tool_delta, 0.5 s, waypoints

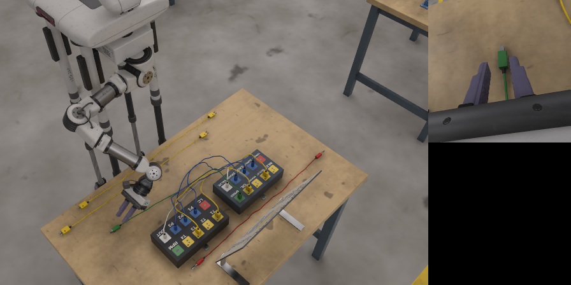R -348 1594 927, -56 58 -59, -72 1 69, 28. Base. Camera 1649, 1 77 64, 100 -1 0

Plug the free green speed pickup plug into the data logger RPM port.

R486502551494500504500 B500500500
